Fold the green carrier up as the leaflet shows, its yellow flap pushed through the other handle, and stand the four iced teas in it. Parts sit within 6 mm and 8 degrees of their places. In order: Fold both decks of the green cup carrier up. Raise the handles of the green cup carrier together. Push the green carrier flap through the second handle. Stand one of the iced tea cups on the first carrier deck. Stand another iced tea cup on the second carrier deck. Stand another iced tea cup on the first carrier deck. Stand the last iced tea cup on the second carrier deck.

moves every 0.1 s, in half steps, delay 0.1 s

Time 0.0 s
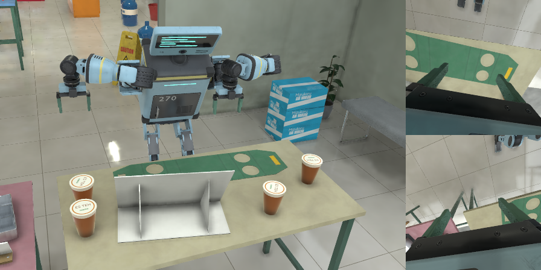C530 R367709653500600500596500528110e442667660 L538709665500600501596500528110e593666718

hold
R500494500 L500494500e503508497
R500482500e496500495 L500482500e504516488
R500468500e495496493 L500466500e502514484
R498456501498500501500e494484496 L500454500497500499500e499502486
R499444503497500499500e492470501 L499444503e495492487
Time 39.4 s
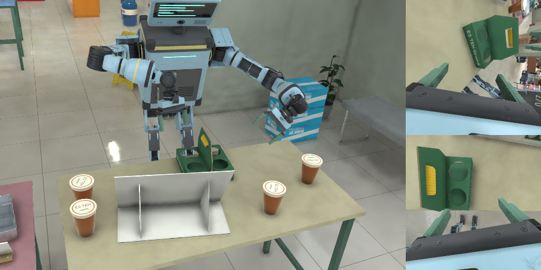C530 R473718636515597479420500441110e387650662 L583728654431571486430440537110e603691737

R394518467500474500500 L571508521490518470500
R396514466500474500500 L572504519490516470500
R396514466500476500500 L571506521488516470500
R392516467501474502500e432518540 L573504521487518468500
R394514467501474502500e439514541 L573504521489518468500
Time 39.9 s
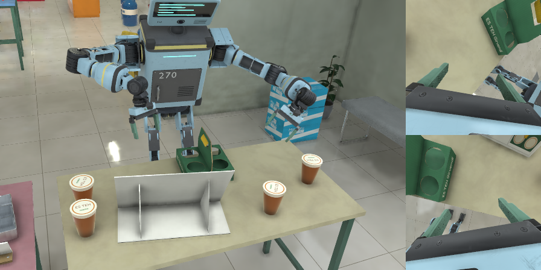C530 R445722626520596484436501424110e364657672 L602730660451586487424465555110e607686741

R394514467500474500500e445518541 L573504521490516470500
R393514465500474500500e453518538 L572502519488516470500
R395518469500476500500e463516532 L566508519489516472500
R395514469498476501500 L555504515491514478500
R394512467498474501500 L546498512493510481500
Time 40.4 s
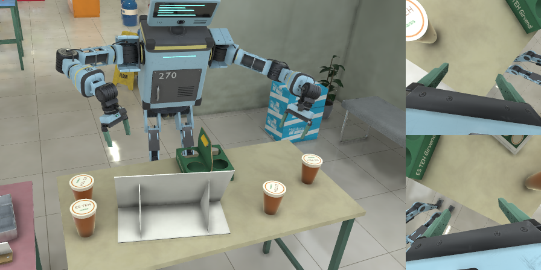C530 R416726617524596489455501411110e352662682 L621731665474595483428492569110e610683747

R395518469501474502500 L529504508497506486500
R401516468500476500500 L519502505497504493500
R416512473500480500500 L509500501499502496500
R434510479498484501500
R455506485498488501500
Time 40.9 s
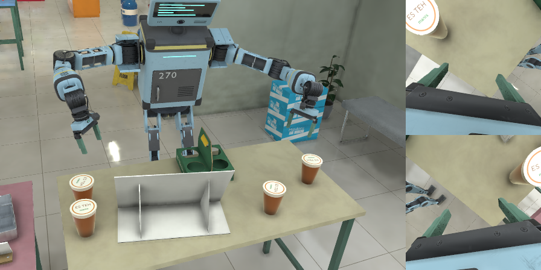C530 R393729609526596494474501403110e350665684 L627731667481597482431500572110e611682749

R470504490500492500500
hold
hold
hold
R500500500
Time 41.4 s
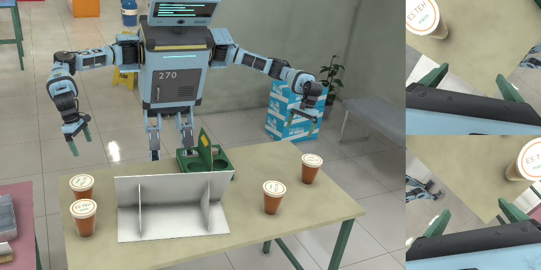C530 R386730607526596495480500402110e350666683 L627731667482597482431501572110e610682749

B501500500
B508499500
B521497500
B536495500
B547493499
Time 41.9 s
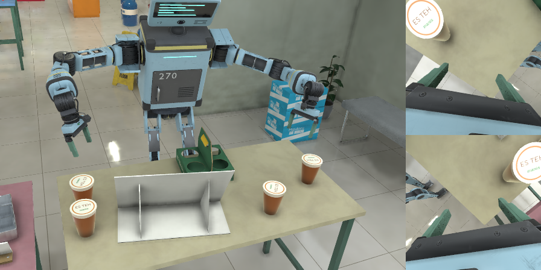C530 R387730600526596494480500402110e352666675 L628730660482597481431501572110e612682741

B556492499
B559492499
B558492499
B552493499
B541494500
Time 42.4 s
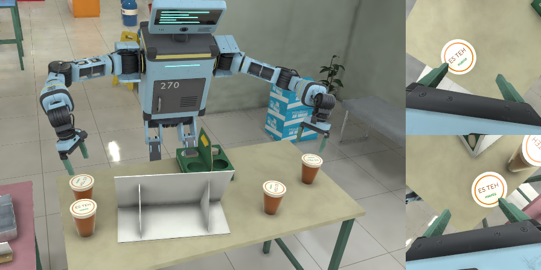C530 R391731569526597495480501402110e356666646 L632731627482597482431500572110e616682711

B529496500
B514498500
hold
hold
hold
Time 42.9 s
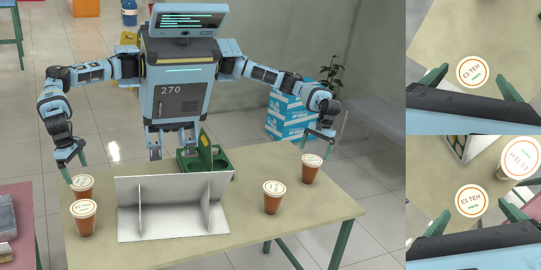C530 R392731561526597495480500402110e357666638 L633731620482597482431500572110e617682702

hold
hold
hold
hold
hold
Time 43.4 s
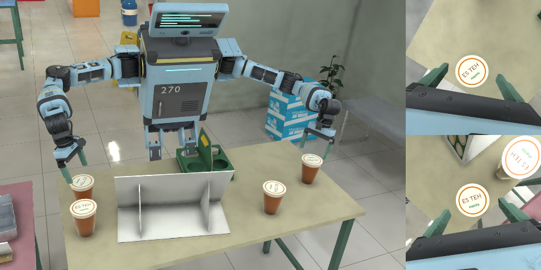C530 R392730562526596495480500402110e357666638 L633731620482597482431500572110e617682703

L500500500
hold
R504506500 L501508502
R511516500 L503516501
R514530499 L503532503
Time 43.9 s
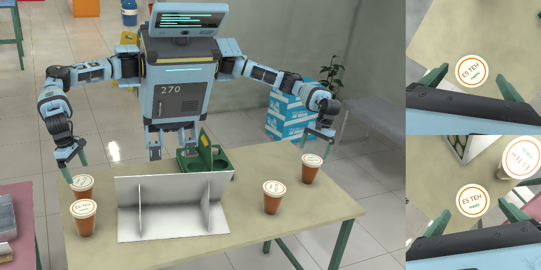C530 R393732562526596495480500402110e357666638 L633732621482597482431500572110e617683703

R516544498 L503546503500498500500
R513550499 L503548501
R506546500 L500542500
R500534500 L500532500
R500522500 L500522500
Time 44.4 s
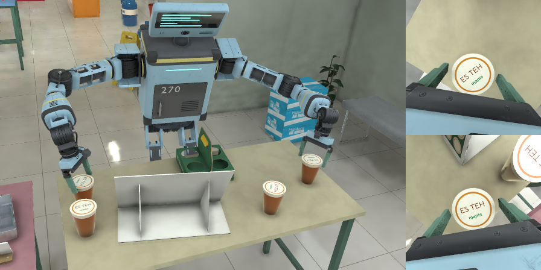C530 R396743562526597495480500402110e359669636 L634743621482597482430500572110e617686703

R500510500 L500510500
hold
hold
R500500500500500500468 L500500500500500500468
hold
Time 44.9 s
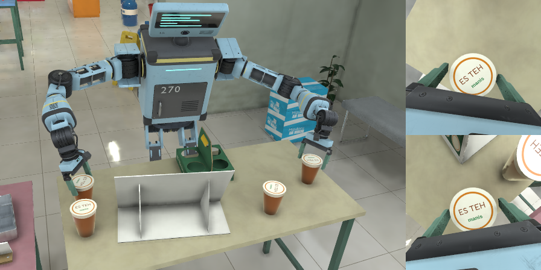C530 R395745562526596495480500402109e359670635 L634745621482597482430500572103e616687703

hold
hold
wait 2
L500486500
L498470501
L486440503500500500500
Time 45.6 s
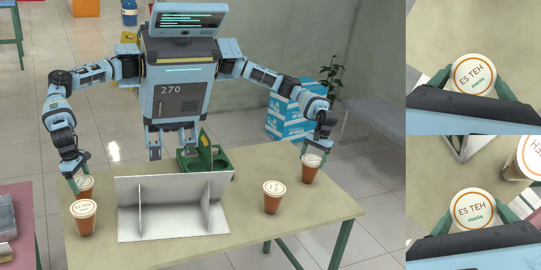C530 R396745562526596495480500402089e359671635 L634745621482597482430500572090e616687703

L467422509
L440434517
L415462525
L400482529
L397486528
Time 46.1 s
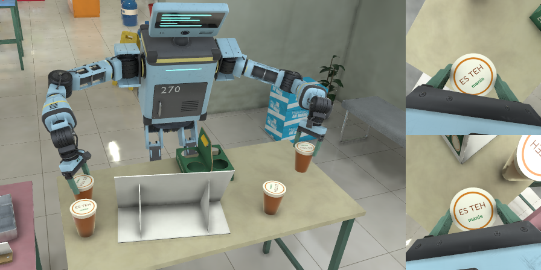C530 R396745562526596495480500402089e359670635 L622730624482597482430501572090e619683710

L397488528
L397490528
L400490529
L397490528
L395490529
